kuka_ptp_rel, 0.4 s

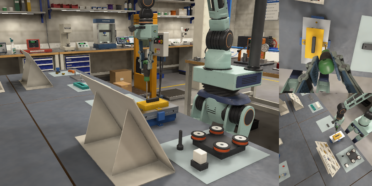R joints -15 11 -32 116 7 55 -42, 416 -97 269, 0 0 -100, 37 -93 0, 31. Torso joints 443. Base. Camera 1078 878 442, -52 -81 -26, -84 54 0

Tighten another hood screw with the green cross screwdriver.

PTP_REL {A1 0.57, A2 0.09, A3 0.74, A4 0.22, A5 -0.06, A6 -0.38, A7 -4.86}
GRIP(0.0)
